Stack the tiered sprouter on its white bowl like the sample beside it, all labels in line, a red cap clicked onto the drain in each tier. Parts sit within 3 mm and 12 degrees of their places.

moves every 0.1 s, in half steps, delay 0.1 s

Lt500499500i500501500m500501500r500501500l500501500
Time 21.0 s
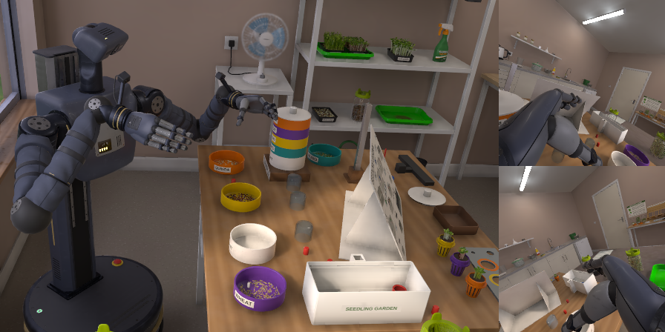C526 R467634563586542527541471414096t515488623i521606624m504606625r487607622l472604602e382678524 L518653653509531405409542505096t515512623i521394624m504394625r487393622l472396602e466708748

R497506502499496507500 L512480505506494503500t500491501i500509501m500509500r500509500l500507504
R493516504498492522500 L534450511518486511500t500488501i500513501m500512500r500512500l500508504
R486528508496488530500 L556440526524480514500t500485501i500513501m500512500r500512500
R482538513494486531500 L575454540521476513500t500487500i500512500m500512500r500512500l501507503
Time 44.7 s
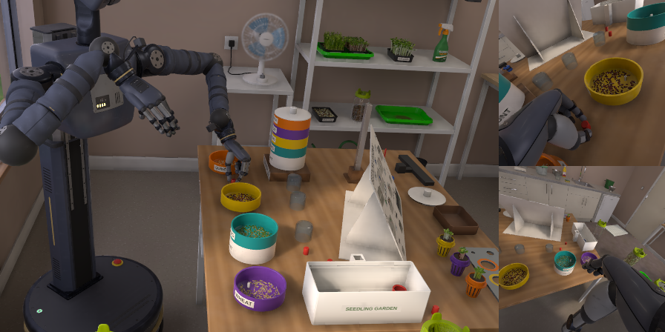C526 R451630574519594528583500444096t515488623i521606624m504606625r487607622l472604602e379630522 L505714658488595472409500541005t515468625i516440626m506456574r491460566l479461560e474641757

Lt501495498i501506498l500500499
Lt501491497i502510496m500500497r500500497l500500498
Lt501487496i502512495l500500497
Lt501487496m500500497r500500497
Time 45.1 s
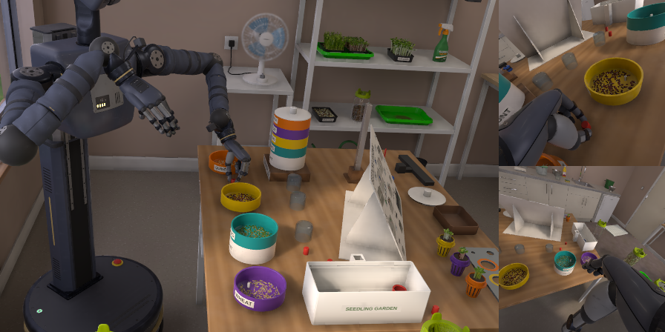C526 R451630574519594528583500444096t515488623i521606624m504606625r487607622l472604602e379630522 L505714659488595472409500541004t515468625i516442626m506456572r491460564l479461558e474641757

L500498500m500500497r500500497l501500497
L500494500m500500497
L500486500t501488496m500500497r500500497l501499498
L500474500m500500497r499500497l500500498
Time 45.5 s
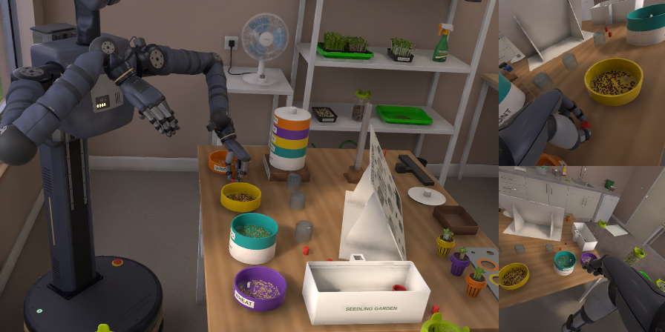C526 R451630574519594528583500444096t515488623i521606624m504606625r487607622l472604602e379630522 L504713658488595472409500541003t515467624i516442625m507456568r491460561l480461555e474640757

L500458500
L503446480500496500500t502489497m500500497r500499498l500500498
L508438449500488500500
L507448443500488500500m500500497r500499498l500499499
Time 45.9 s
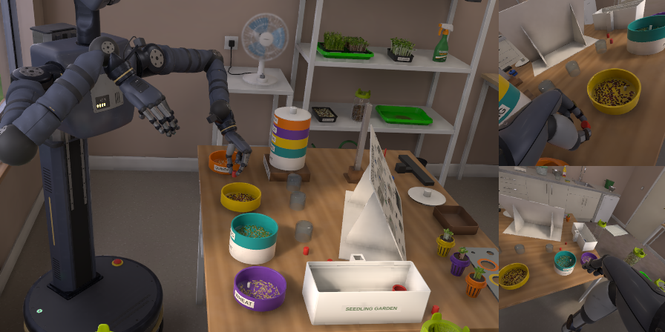C526 R451630574519594528583500444096t515488623i521606624m504606625r487607622l472604602e379630522 L505702654489595471407500537004t515467624i516442625m507456565r491460558l479460552e476641756

L504474470
L501494493
Lt501488496m500499499r499499499l500499499
hold
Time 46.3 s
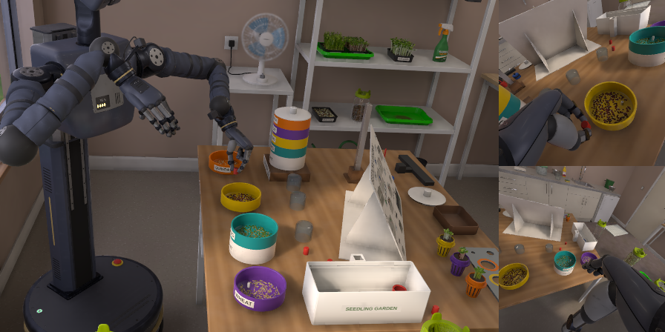C526 R451630574519594528583500444096t515488623i521606624m504606625r487607622l472604602e379630522 L506699650490595471406500535004t515467624i516442625m507455563r490459557l478459552e478645753

hold
Lr500498499l500499500
L502502499
hold
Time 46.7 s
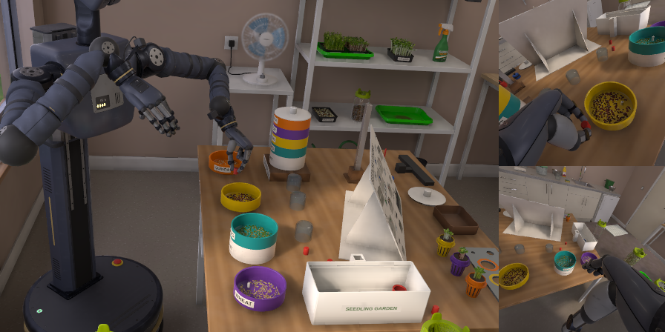C526 R451630574519594528583500444096t515488623i521606624m504606625r487607622l472604602e379630522 L506699650490595471406500535004t515467624i516442625m507455562r490457556l478458551e478645753

L500502500
hold
hold
L506486458501492502500e525538459
L512474415501484502500
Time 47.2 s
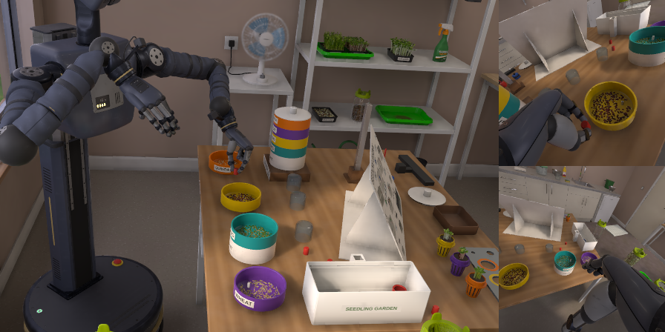C526 R451630574519594528583500444096t515488623i521606624m504606625r487607622l472604602e379630522 L507698647490595471405500532004t515467624i516442625m507455562r490457556l478458551e479648750

L517474392501484502500
L519480391501486502500
L517482392500488500500
L515482393500490500500
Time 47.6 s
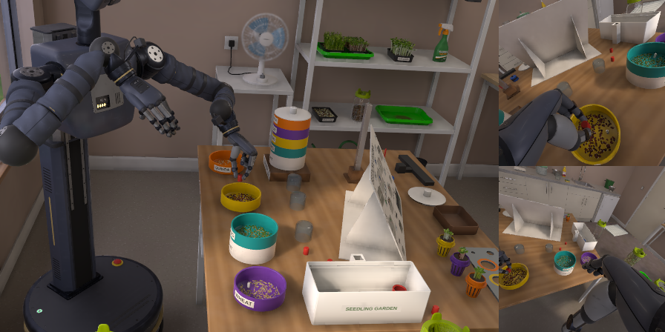C526 R451630574519594528583500444096t515488623i521606624m504606625r487607622l472604602e379630522 L511694623492595470402498522004t515467624i516442625m507455562r490457556l478458551e489664723

L515484393502490499500
L517486392502490499500e518508377
L517488392500490500500e511498381
L517488392499490498500e503494383
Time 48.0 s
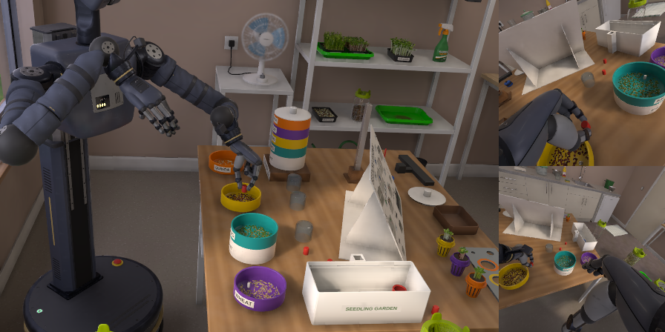C526 R451630574519594528583500444096t515488623i521606624m504606625r487607622l472604602e379630522 L514691600493595471401498515004t515467624i516442625m507455562r490457556l478458551e493667696

L517490392499490498500e497490385
L517492392500488500500e489484387
L517494392498488501500t502488497e483476388
L517496392498488501500
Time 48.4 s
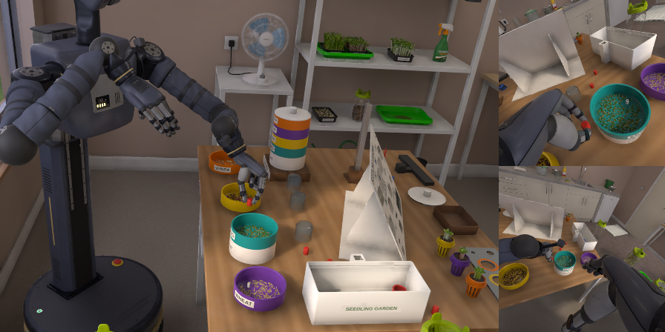C526 R451630574519594528583500444096t515488623i521606624m504606625r487607622l472604602e379630522 L518689576495595470400497507004t515467624i516442625m507455562r490457556l478458551e491663671

L517506396499484498500
L516514406499482498500
L511512441
L504506479
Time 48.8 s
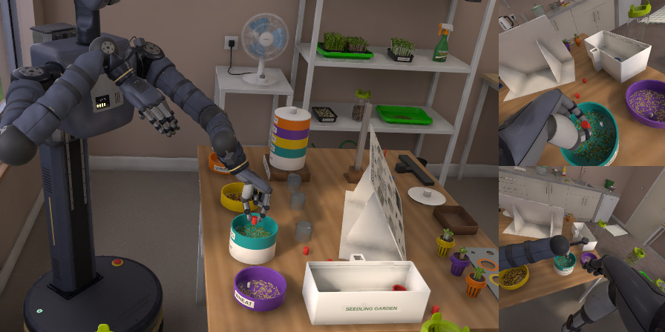C526 R451630573519594528583500444096t515488623i521606624m504606625r487607622l472604602e379630522 L521691557498596471400497497004t515467624i516442625m507455562r490457556l478458551e483657650

hold
hold
hold
hold
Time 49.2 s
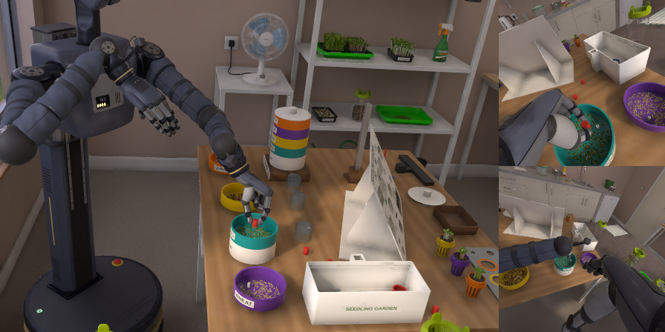C526 R451630574519594528583500444096t515488623i521606624m504606625r487607622l472604602e379630522 L521691557498595470400497497004t515467624i516442625m507455562r490457556l478458551e483657650

L504512486501500502500
L509524475e489482472
L506524474501500502500e490478474
L505518484e495484482
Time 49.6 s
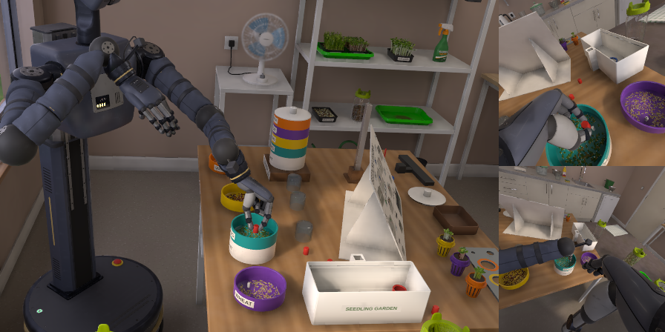C526 R451630574519594528583500444096t515488623i521606624m504606625r487607622l472604602e379630522 L522695553497596471400496497004t515467624i516442625m507455562r490457556l478458551e481654646

L501514493e498492492
L502512499e502496499
L501512502e503498501
L501516502e503498501
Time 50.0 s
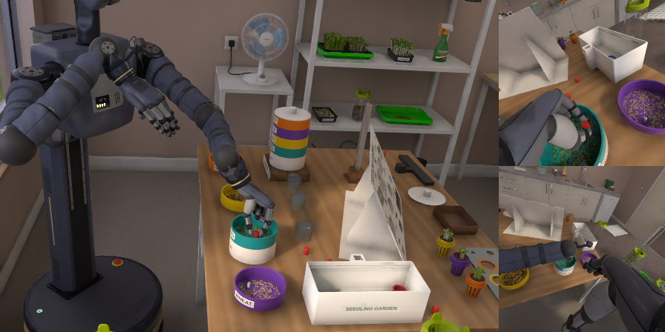C526 R451630574519594528583500444096t515488623i521606624m504606625r487607622l472604602e379630522 L523698552497596471400496497004t515467624i516442625m507455562r490457556l478458551e481653645

L500518500e501498502
L500516500e502498499
L499514503e503498498
L501512502e502496499
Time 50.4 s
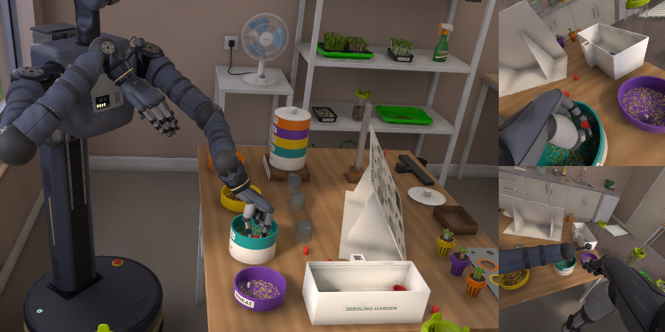C526 R451630574519594528583500444096t515488623i521606624m504606625r487607622l472604602e379630522 L522701552497596471400496497004t516467624i516442625m507455562r490457556l478458551e481652645

L500510500e502496499
L500512500e502496499
hold
L500510500501500502500
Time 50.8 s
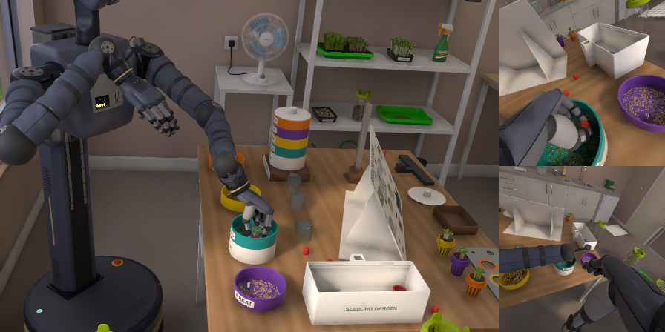C526 R451630574519594528583500444096t515488623i521606624m504606625r487607622l472604602e379630522 L523702552498595470400496497004t516467624i516443625m507455562r490457556l478458551e482651645

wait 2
L500506500t501494499i501505499
L500502500t500499500i500501500
L500502500t500501500i500499500e503492501
Lt500502500i499497500
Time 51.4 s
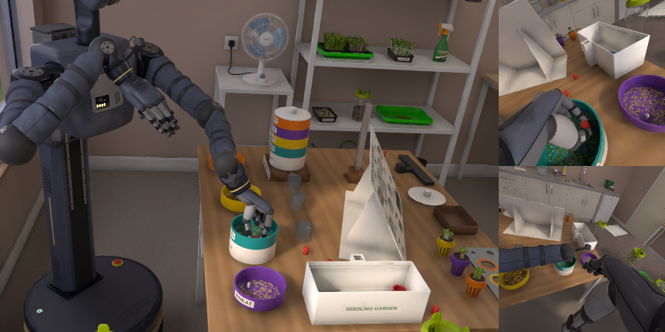C526 R451630574519594528583500444096t515488623i521606624m504606625r487607622l472604602e379630522 L523702552497595470400496497005t516468625i516442626m507455562r490457556l478458551e482650645

Lt500503500i499496500
L498498501t500506500i499493500m500500502r500501502l500501501
L500488500t500504500m500503504r500504503l501502505
L500476500i500496500m500501505r500501505l500501503
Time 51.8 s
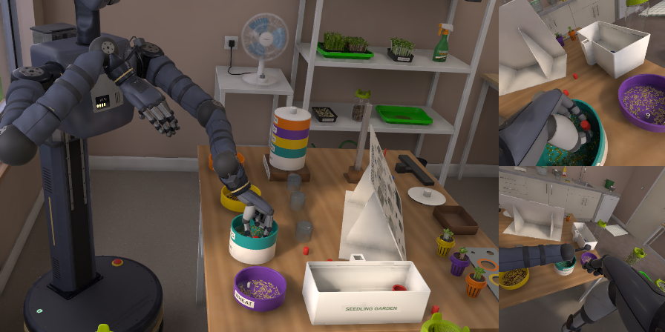C526 R451630574519594528583500444096t515488623i521606624m504606625r487607622l472604602e379630522 L522702552497596471400496497013t515473625i515436625m507455564r490458557l478459552e482650645

L500458500i500498500m500501508r500501503l501502503e513474502
L499446503500502500500r500499505l501502503
L499448510500514500500m499500505
L499462519501528502500t500499500r500499503
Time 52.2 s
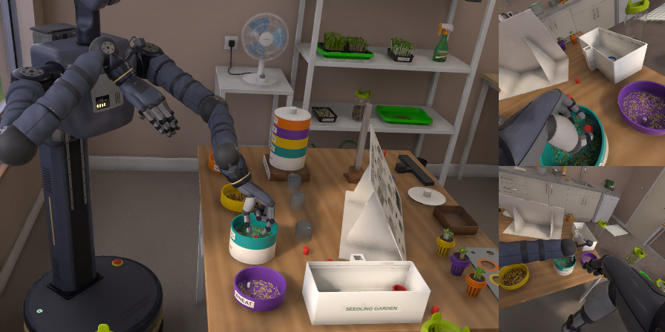C526 R451630574519594528583500444096t515488623i521606624m504606625r487607622l472604602e379630522 L522693553496595470400496499015t515474625i515433625m507457572r490459563l479461557e486645648

L499474531499536503500m500500502r500500502l500500502
L497484536499534503500
L497494527498522501500
Lr500501501l500499501
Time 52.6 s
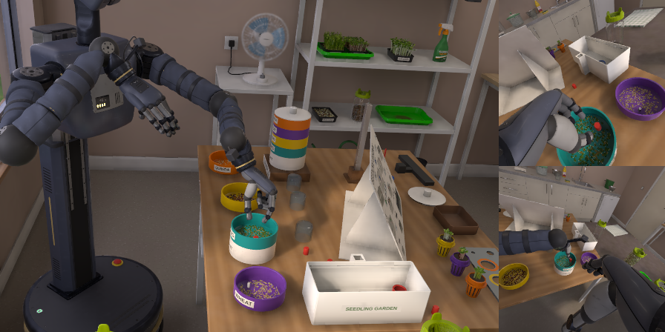C526 R451630574519594528583500444096t515488623i521606624m504606625r487607622l472604602e379630522 L522688559489595472403495522014t515474625i515433625m507457574r490459565l478462559e493646659

hold
hold
hold
Lt499504500i500494501m499500504r500500501
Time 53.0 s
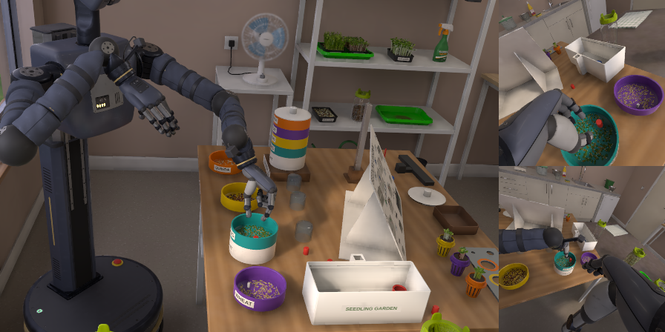C526 R451630574519594528583500444096t515488623i521606624m504606625r487607622l472604602e379630522 L521688559488595472403495524014t515474625i515433625m507457574r490460566l478461560e493646660

Lt499516501i500482502m499496520r500502512l501502505
Lt500529501i502472501m498475542r498488541l501500525
Lt501529499i503474498m497452543r497454553l497476545
Lt501522496i505481496m499444526r497436538l492441537
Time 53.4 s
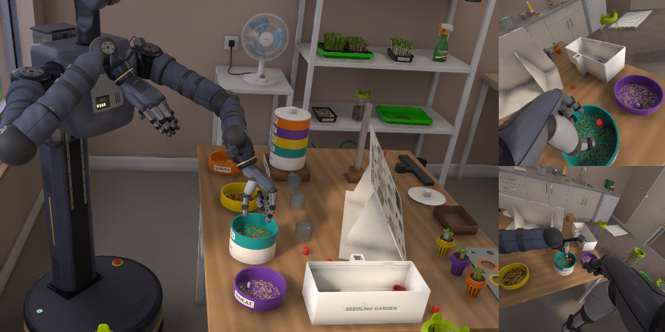C526 R451630574519594528583500444096t515488623i521606624m504606625r487607622l472604602e379630522 L521688559488595472403495524056t515496627i516408627m504443610r489457598l480463578e493646660

Lm500468509r499449512l493439514
Lm501482500r501478499l496462495
Lr501491498l500487494
Lm500495499r500496499l500496498
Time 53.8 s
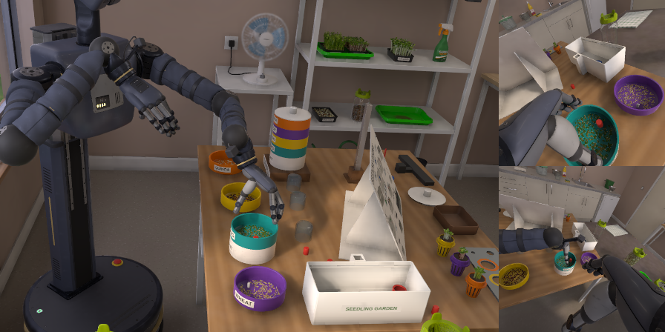C526 R451630574519594528583500444096t515488623i521606624m504606625r487607622l472604602e379630522 L521688559488595472403495524096t515512623i520399626m504397626r488397622l472399604e493646660

Ll501499500
hold
Ll500499500
hold
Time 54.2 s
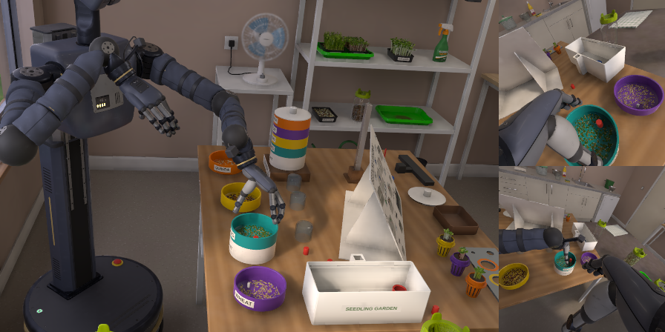C526 R451630574519594528583500444096t515488623i521606624m504606625r487607622l472604602e379630522 L521688559488595472403495524096t515512623i520399626m504394625r487393621l472397603e493646660

hold
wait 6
L499496510501514502500t500487502i501504500m500507500r500507500l500506503
L498494522501530502500t500482502i501509500m500512500r500512500l500510505
L496496539500536500500t499484501m500512500r500512500l500511505
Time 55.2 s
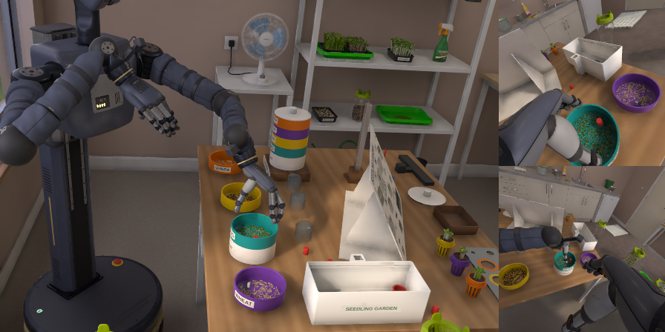C526 R451630574519594528583500444096t515488623i521606624m504606625r487607622l472604602e379630522 L521687561485595474406494534083t516501624i521405627m504401625r487401622l472404607e495646663

L495500549498536501500t499488500i500505498m500512500r500512500l500511503e524502567
L493502557499536503500t500488500i500507499m500512500r500512500l500512501
L492504559501538502500t500487500i500510500m500512500r500512500l500511500
L490508563501538502500t500489500i500512500m500512500r500512500l500509499
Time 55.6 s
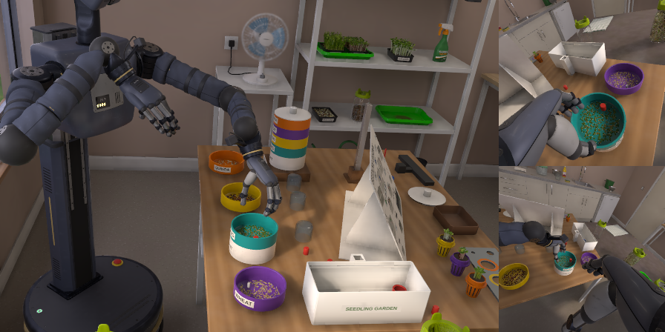C526 R451630574519594528583500444096t515488623i521606624m504606625r487607622l472604602e378630522 L519688573478595479419494558054t515485625i521415626m504417625r487417622l472420609e499647678

L491508565501536502500t500498500i500512500m500511500r500511500l500504500
L492508567501536502500t500498500i500505500m500505500r500505500l500503500
L491510569500536504500t500498500i500505500m500504500r500503500
L490512568500536504500t501492498i500504499
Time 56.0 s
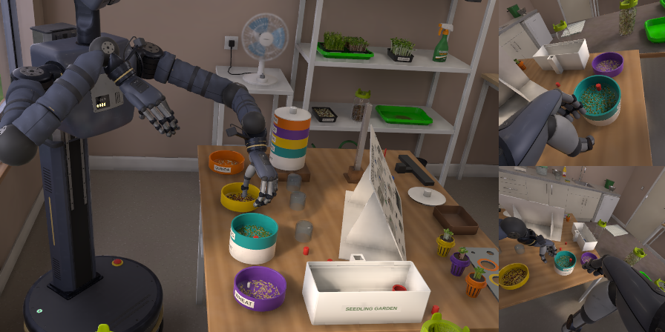C526 R451630574519594528583500444096t515488623i521606624m504606625r487607622l472604602e378630522 L517690588472595486437493578039t515480625i521425626m504426625r487426622l472425609e501648693

L491514565501536502500t500499500i500503500
L490516563501536502500t501492498i500505499m500502499r500501500
L491518562501536502500t500502501i500500501m500501500
L491524558501538502500i500499500m500499500
